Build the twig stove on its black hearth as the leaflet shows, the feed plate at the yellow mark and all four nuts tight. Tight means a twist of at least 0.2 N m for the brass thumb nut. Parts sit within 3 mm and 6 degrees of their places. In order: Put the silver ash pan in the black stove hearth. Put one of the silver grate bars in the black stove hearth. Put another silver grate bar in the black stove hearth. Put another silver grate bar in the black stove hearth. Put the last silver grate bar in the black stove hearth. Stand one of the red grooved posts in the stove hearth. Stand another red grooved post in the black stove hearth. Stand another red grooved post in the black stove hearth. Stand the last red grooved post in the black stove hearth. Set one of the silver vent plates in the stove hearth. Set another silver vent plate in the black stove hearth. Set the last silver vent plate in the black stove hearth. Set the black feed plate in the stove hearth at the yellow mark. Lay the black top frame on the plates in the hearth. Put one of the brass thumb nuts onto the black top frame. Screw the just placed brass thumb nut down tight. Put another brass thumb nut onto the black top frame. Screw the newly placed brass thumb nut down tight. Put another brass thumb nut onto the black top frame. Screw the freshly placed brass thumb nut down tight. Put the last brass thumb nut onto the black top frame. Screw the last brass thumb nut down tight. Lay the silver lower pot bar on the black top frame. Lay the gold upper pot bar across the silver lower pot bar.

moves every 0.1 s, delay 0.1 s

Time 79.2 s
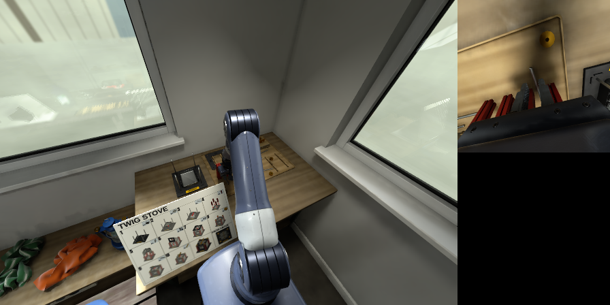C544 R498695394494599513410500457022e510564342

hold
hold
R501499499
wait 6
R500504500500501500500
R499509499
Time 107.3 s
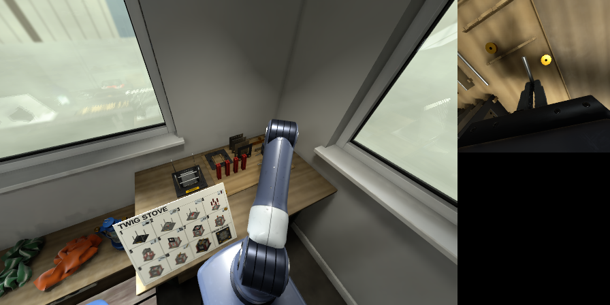C544 R559679416500600500528500404007e542573347

R467459496500499500500
R456472496
R450484495500498500500
R447494495
R446498495500498500500
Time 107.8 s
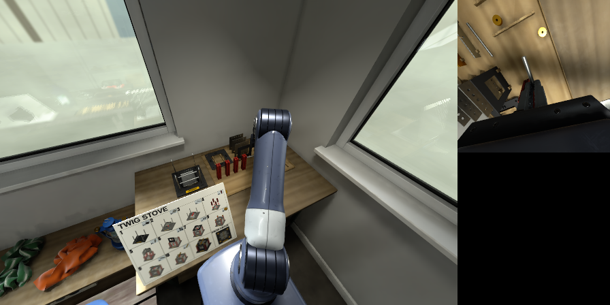C544 R536666414500600500530500405007e529563342

R445501495
R446501495500498501500
R446501494500498501500
R447500495500498500500
R446500495500498500500
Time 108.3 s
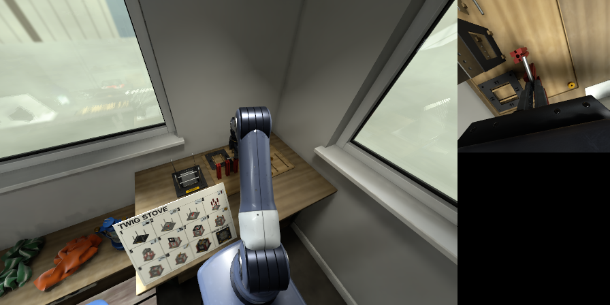C544 R506667412501600500534500406007e514562341

R445500495500498501500
R447500495500498501500
R446501494
R446501495500498500500
R447500495
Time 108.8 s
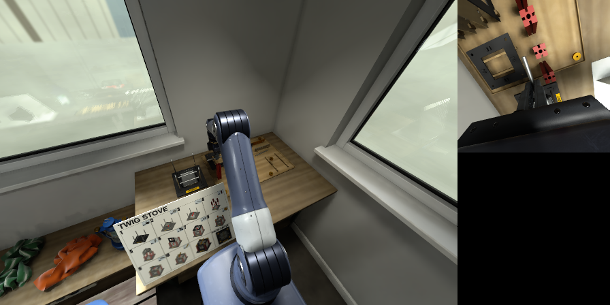C544 R479668410500600500537499407007e502564340

R447500495500498501500
R447501494500498501500
R448503495500498500500
R448507495
R452518496500498501500
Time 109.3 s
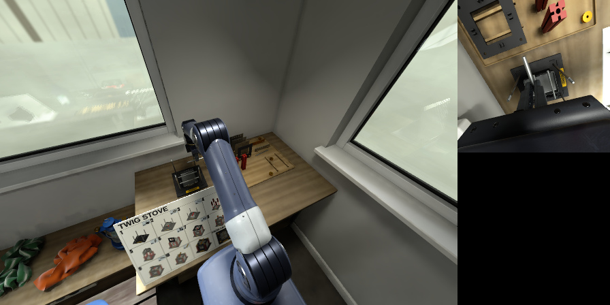C544 R450669407501600499540499408007e487571340

R459529497
R471539498
R482544498
R492536499
R499523500
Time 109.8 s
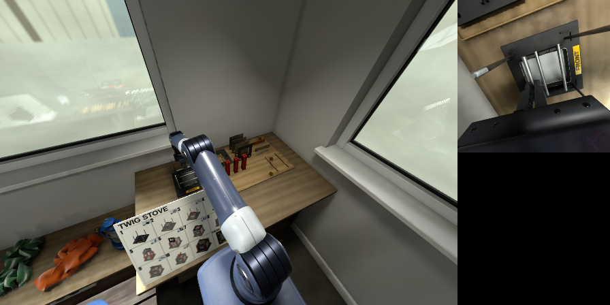C544 R432690406500600499541499409007e475592343

R501510500501499500500
hold
hold
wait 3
R502498500
hold
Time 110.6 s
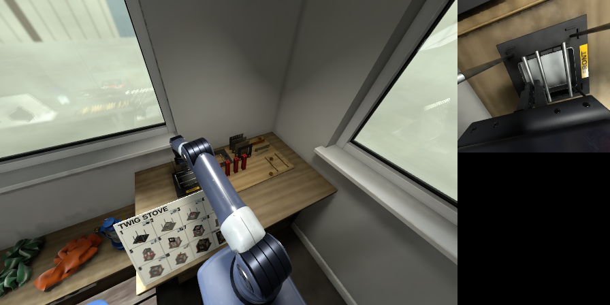C544 R432693406500600500542500409007e474593344

R502499500
hold
hold
R501499499
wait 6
R501502500
R501505500
R502507499
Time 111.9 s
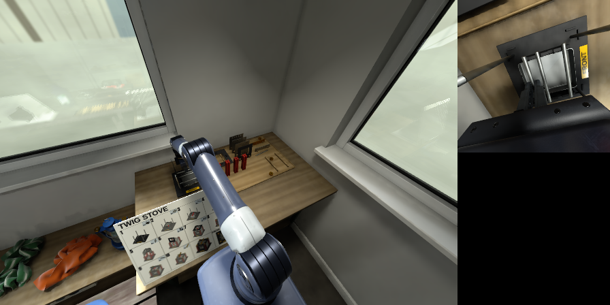C544 R433693406501600500542499409007e474594344

R502507499
R501505499
R501503500
R501501500
hold
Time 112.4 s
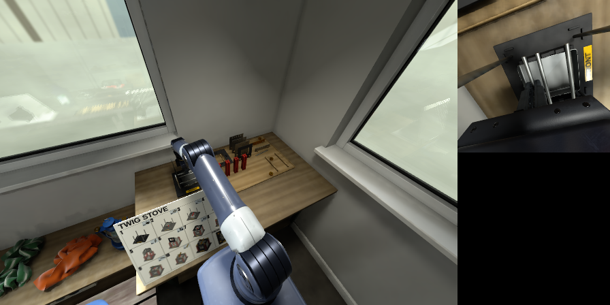C544 R433696406500600500542500409007e474595345

hold
R501501499500500500510
R501501499500500500507
hold
hold
hold
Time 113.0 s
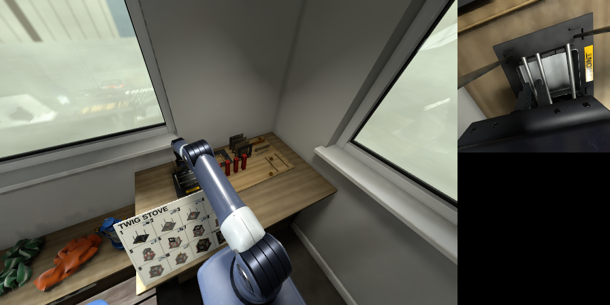C544 R433697406500600500542499409014e474596345

hold
R501491499
R501480499
R504466499
R510457498500500500510
R520455497
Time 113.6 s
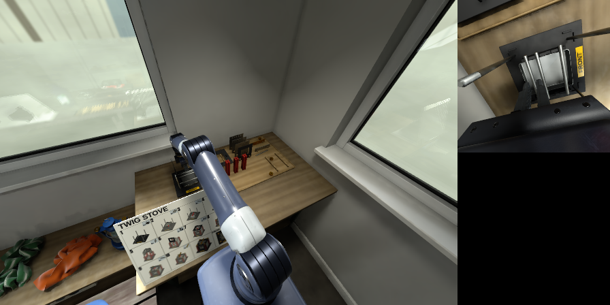C544 R435684406500600500542500409014e476586342

R531458496
R541470494
R547481493
R552490492
R553495492
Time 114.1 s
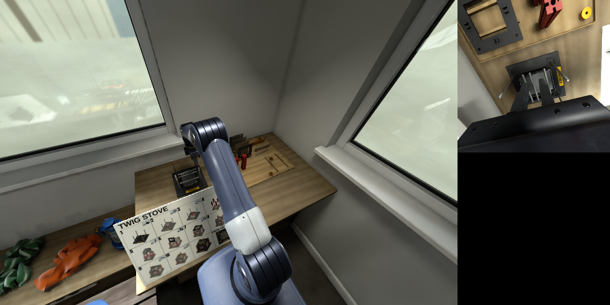C544 R457669403500600500542500409024e490567338

R554497493
R553497493
R553497492
R553497492
R553497492500499500500
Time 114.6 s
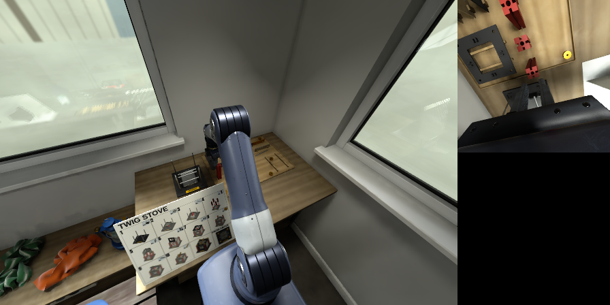C544 R486668399500600500542500409024e504557334

R553498492
R552498492
R552497493500500499500
R553497493
R553498492
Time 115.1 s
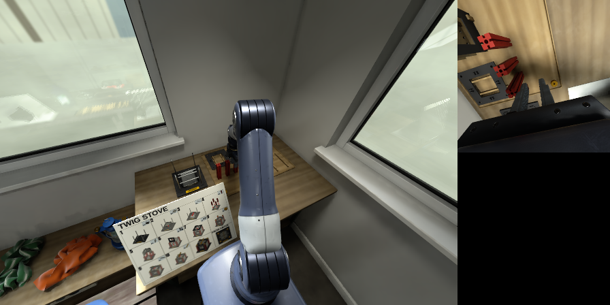C544 R514667395500600500543500410024e519552332

R553499492
R551502493
R549511493
R546521493
R534533495500499500500
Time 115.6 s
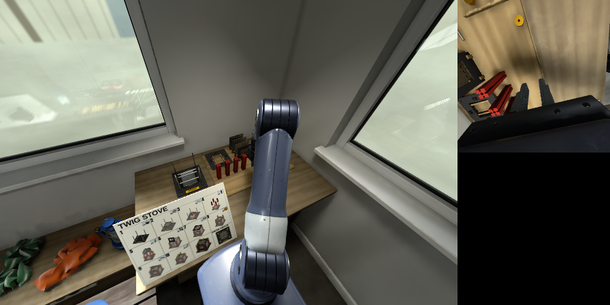C544 R542672391500600500543500410024e532553332

R523543497
R513549499
R505546500
R501536499
R500523499
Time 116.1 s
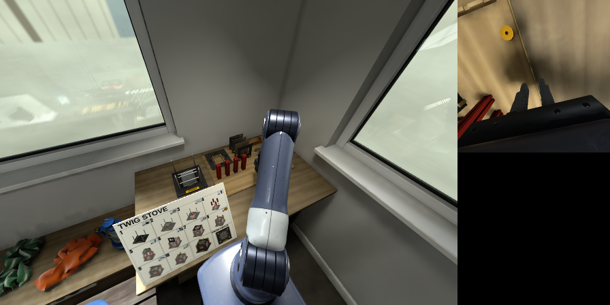C544 R548695391499600499544500410024e538567343

R500511499
hold
hold
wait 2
R499499499
R498499499
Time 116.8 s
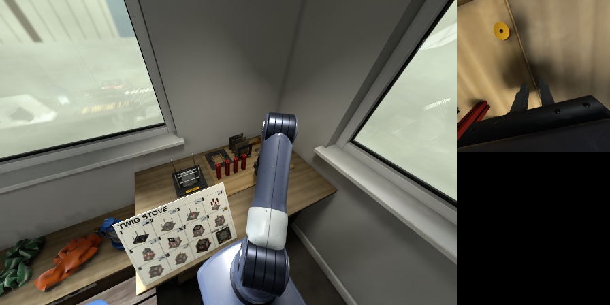C544 R548698391500600500544500410024e539568344

hold
hold
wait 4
R500504499
R500509499
R500511499
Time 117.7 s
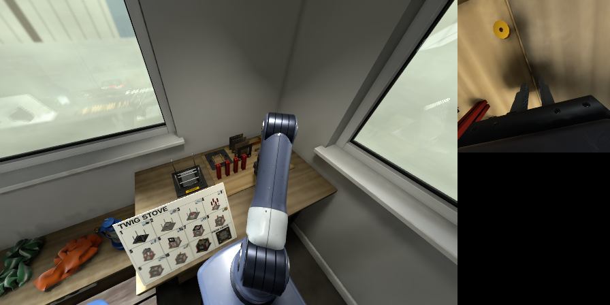C544 R548699390500600500544500410024e538569345

R500511500
R500509500
R500507499
hold
hold
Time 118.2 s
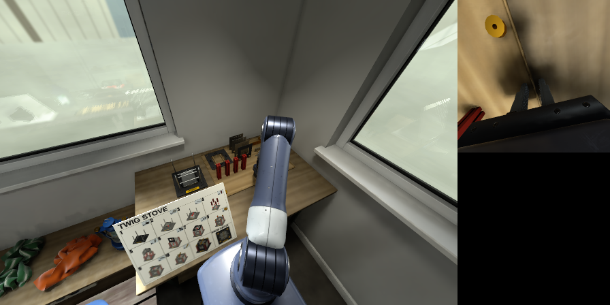C544 R548705390500600500544500410024e539573347

hold
hold
R500500499500500499476
hold
hold
hold
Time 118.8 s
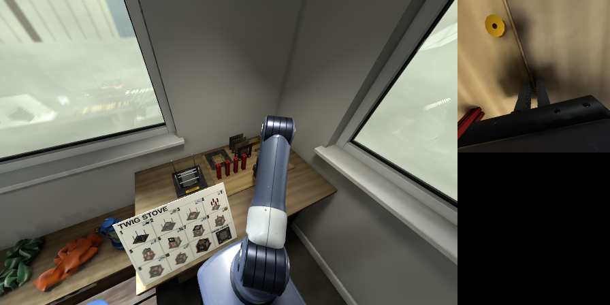C544 R548705391500600500544500410009e539573347

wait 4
R501500498
R502500497
R504500494
R506500490
R508500485499500500500
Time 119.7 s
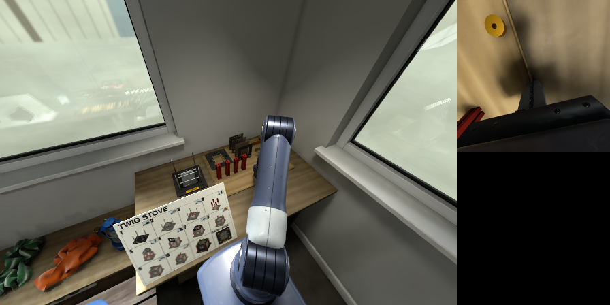C544 R549704389500600501544501410004e540572346

R509500482
R510500480
R512501478
R512501477
R512501476
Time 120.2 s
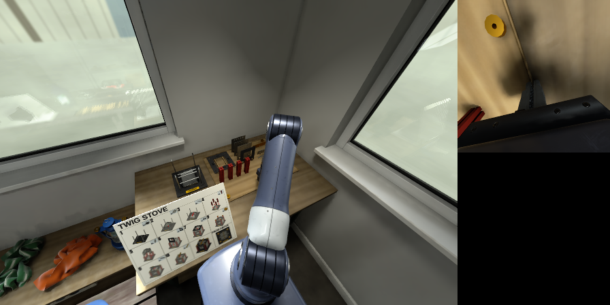C544 R554704381500600501544501410004e543569344

R512501476
R512501476
R512501475
R512501475
R512501476
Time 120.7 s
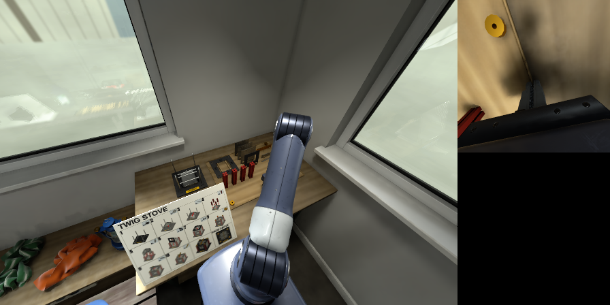C544 R559704371500600501544501410004e548566340

R512501476
R512501476
R512501476
R512502476
R512502477
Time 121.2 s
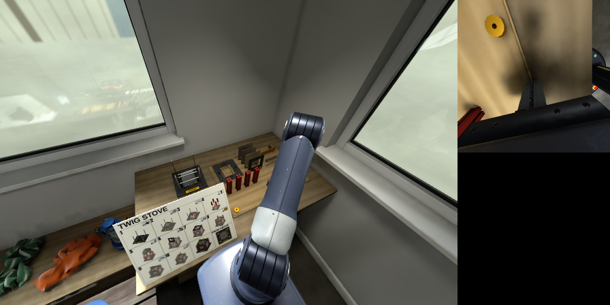C544 R565704361500600501544501410004e554564336

R510502478
R509502481
R507502484
R506502486
R504502489
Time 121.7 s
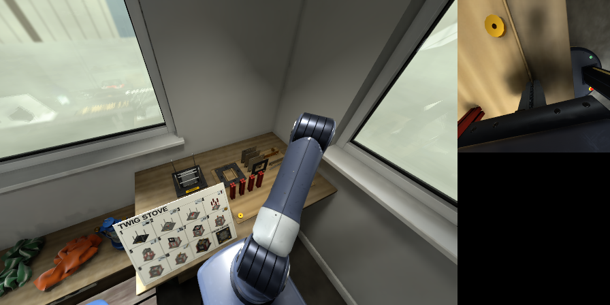C544 R569704354500600501544501410004e558563333

R503502492
R500502495
R499502497
R499502498
hold
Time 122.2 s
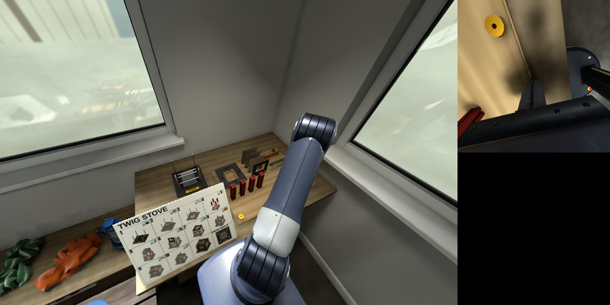C544 R569704354500600500544500410004e558563333

hold
R499502497499500500518
R499501497
hold
R499501501
hold
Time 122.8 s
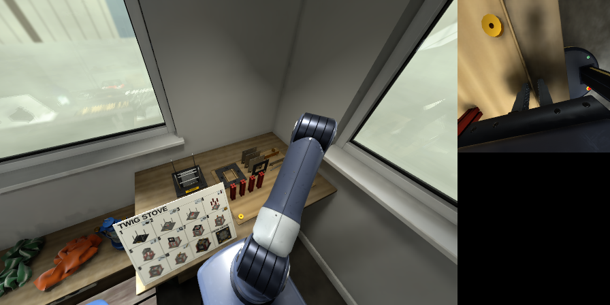C544 R569704353500600499544499410021e558563333

hold
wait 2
R499494501
R500487502
R502482507
R503483515
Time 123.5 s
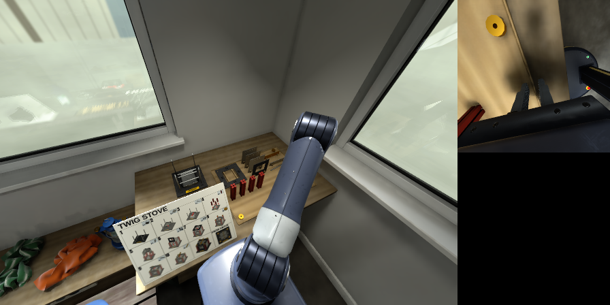C544 R569701354500600499544499410022e556560331

R506489527501499500500
R509495538
R511498545500498500500
R511498548500498500500
R511498548500498500500
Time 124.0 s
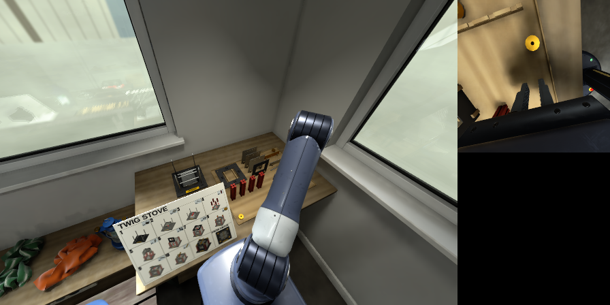C544 R573697370500600500546500411022e555563334

R512498549
R512498548500498500500
R511498548
R511497548501498500500
R512497548501498500500
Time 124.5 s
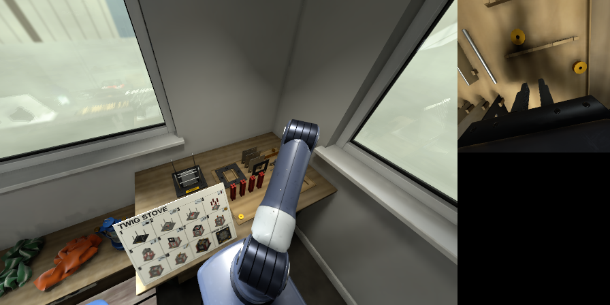C544 R580696396500600499549499413022e555575343

R511498545501498500500
R510498544
R508498533501499500500
R505498520
R502498509
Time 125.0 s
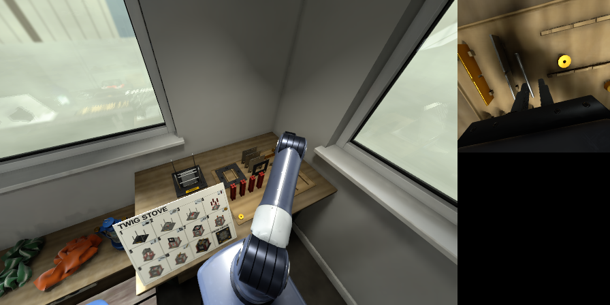C544 R585695420500600499551499414022e556595351

R500499503
hold
hold
hold
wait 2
R498504500
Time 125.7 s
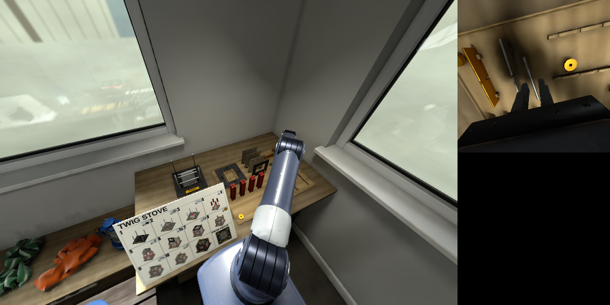C544 R586695422500600500551500414022e557598352

R496509501500499500500
R496515501
R497518501
R498515500
R498512499
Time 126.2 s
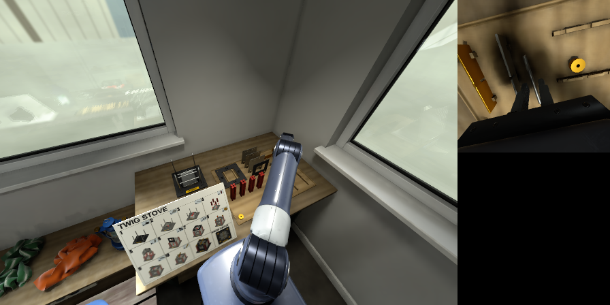C544 R584702423500600500552500415022e556604354

R499506499
hold
hold
R500499499500500500478
hold
hold
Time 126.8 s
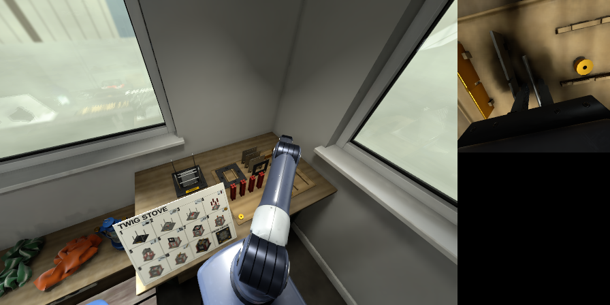C544 R584705423500600500552500415022e556605354

hold
hold
hold
hold
hold
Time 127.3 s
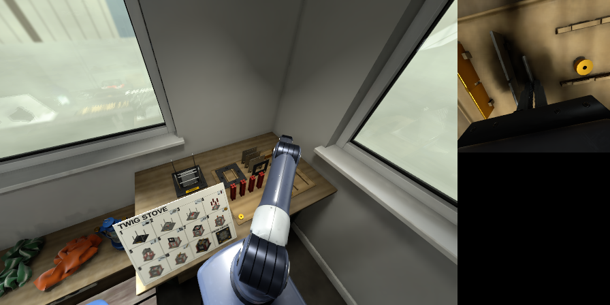C544 R584705423500600500552500415007e556605354

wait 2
R500491499
R500481499
R500465499
R499454499
R499448499
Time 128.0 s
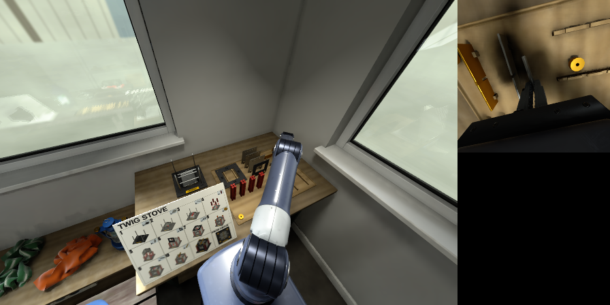C544 R584694423500600500552500415007e555596352

R497446498
R490447496
R481451495
R469463493499501499500
R457476490
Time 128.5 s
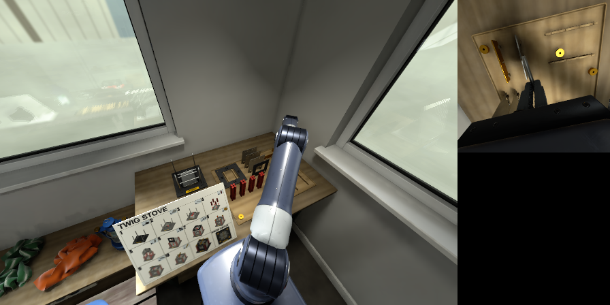C544 R578667422500600500552500415007e549577347

R451491489499501500500
R449500489499501500500
R448506489499501500500
R449507489499501500500
R448508489499501500500
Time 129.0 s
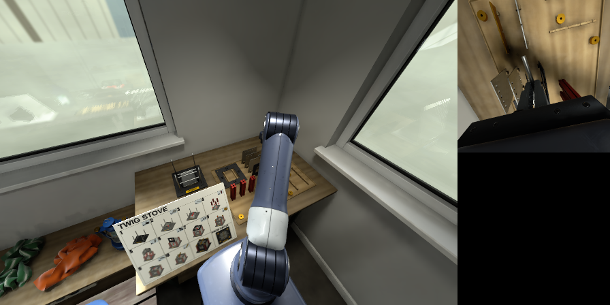C544 R551665417501600498550498414007e535566344

R448507489499501500500
R448508489499501500500
R448508489499502500500
R449508489
R447507489499501500500
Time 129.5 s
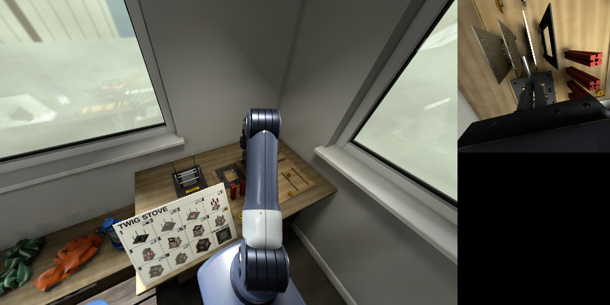C544 R523670411502600496548496412007e521563343

R449507489499501499500
R450508489499501500500
R449508489499501500500
R448508489499501500500
R448507489499501500500
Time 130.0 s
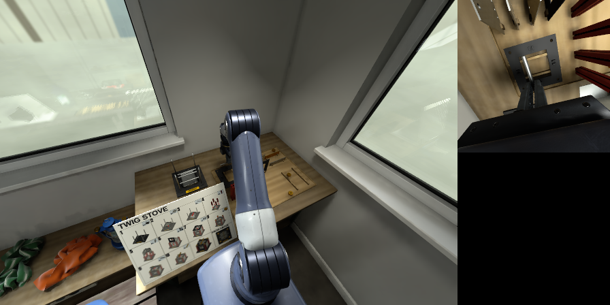C544 R494675406503600494546493412007e505565342

R450507489499501500500
R449507489499501500500
R449507490500501500500
R449507490500502500500
R450507489499502500500
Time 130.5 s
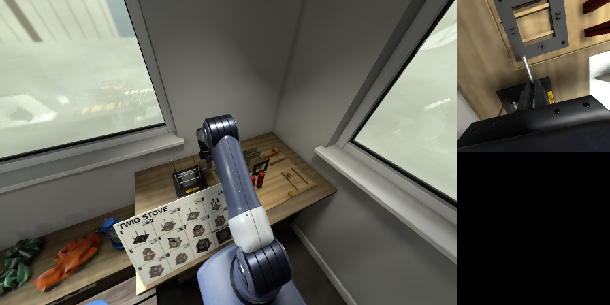C544 R466679400504600493544492411007e490571341

R449508489
R452509490499501500500
R460515492
R468521493
R482521496
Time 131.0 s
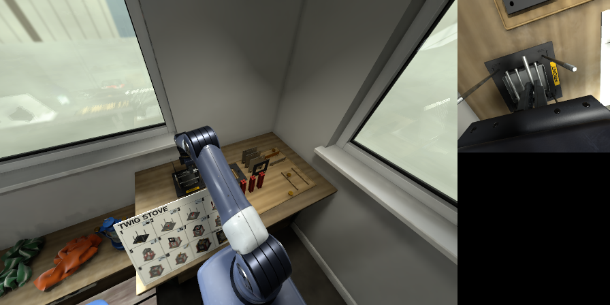C544 R441686395505599491542489410007e476583341

R494518499
R501510500
hold
hold
hold
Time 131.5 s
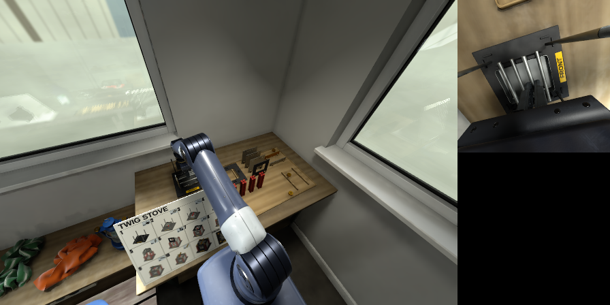C544 R438693395504599491542490410007e475586342

hold
hold
hold
hold
R502499500
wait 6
R501502499
R501505498
R500507499
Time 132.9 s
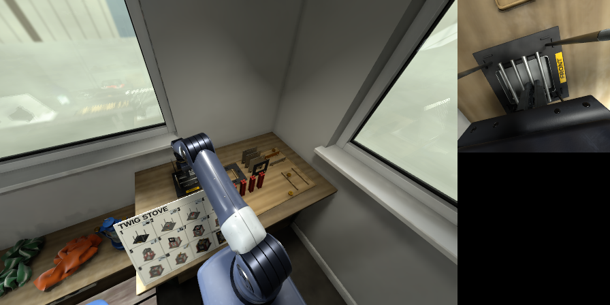C544 R438693395505599491542490410007e475587342

R500507500
R501505500
R501503499
R501501499
R501501499
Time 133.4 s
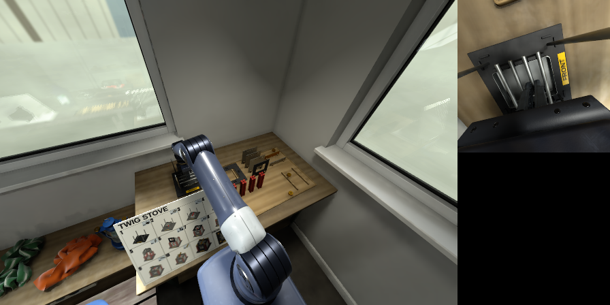C544 R438696395504600491542490410007e475589342

hold
hold
R501501499500501500510
R501501499500501500507
hold
hold
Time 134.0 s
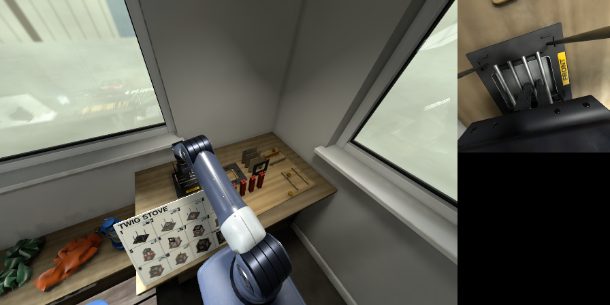C544 R438697395504599491541490409014e475589342

hold
hold
R501491499
R501482499
R501468499
R502457499
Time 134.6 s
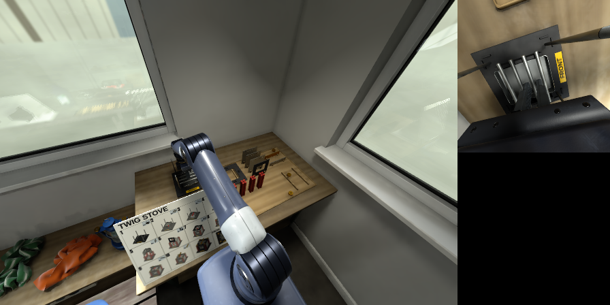C544 R438689395504600491541490409014e476584341

R505451498
R510451496500500500528
R520455491
R530463486501499500500
R539475483
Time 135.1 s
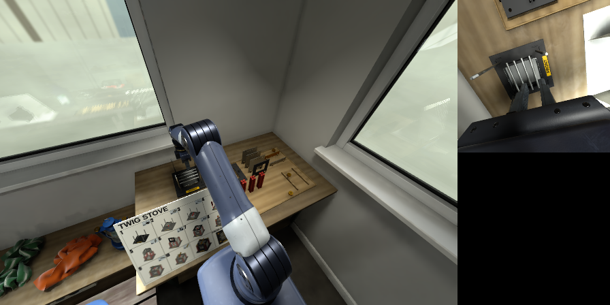C544 R446665391504600492542491410033e484565333

R544486480501500501500
R546495480502500501500
R548499479502500501500
R547502479
R548502478501500500500
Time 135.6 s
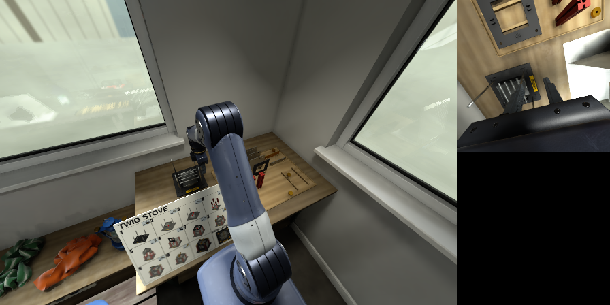C544 R471662380502600495542495409042e498549323

R547502479502500500500
R547502479502500500500
R548502479502500501500
R546502480
R541502481501499500500
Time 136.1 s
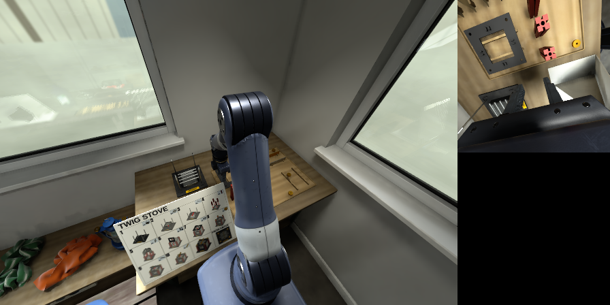C544 R496663369500600499542499409042e510541315

R534504484
R521508490501500500500
R511512495
R504508499
hold
